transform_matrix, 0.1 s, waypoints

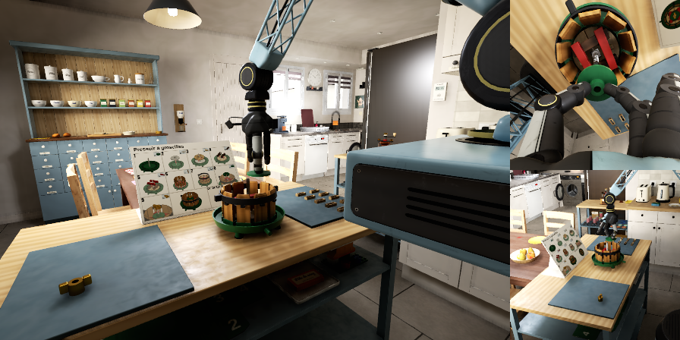R 679 -28 208, -1 0 -100, 78 -62 0, 20, tips 0 -19 175, 30 116 164, 0 25 178, -30 105 172. Camera 8 475 360, 79 -58 -19, -59 -81 -2
matrix: 0.620 0.784 -0.006 0.679 0.784 -0.620 -0.002 -0.028 -0.005 -0.004 -1.000 0.208; gripper: 0.020; thumb: 0.000 -0.019 0.175; index: 0.030 0.116 0.164; middle: 0.000 0.025 0.178; ring: -0.030 0.105 0.172

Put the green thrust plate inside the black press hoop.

matrix: 0.624 0.781 -0.004 0.692 0.781 -0.624 -0.001 -0.006 -0.003 -0.003 -1.000 0.207; gripper: 0.006; thumb: 0.000 0.011 0.160; index: 0.030 0.121 0.160; middle: 0.000 -0.022 0.153; ring: -0.030 0.110 0.168
